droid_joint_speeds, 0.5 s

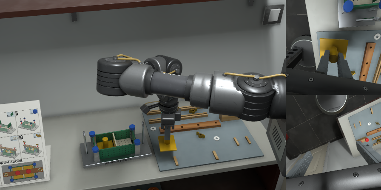R joints 155 6 -125 119 -34 45 -154, 381 -62 450, 0 0 -100, 0 100 0, 110. L joints 93 78 -113 128 -73 -12 45, 327 458 129, 1 0 -100, 100 -6 1, 20. Torso joints 847. Base. Camera -712 527 1066, 81 2 -59, 1 -100 -1

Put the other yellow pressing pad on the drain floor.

[0.00, 0.00, 0.00, 0.00, 0.00, 0.00, -0.01, 0.00, 0.00, 0.23, 0.16, -0.81, -0.06, 0.26, -0.79, 1.00, 0.000, 0.000, 0.000, 0.000]
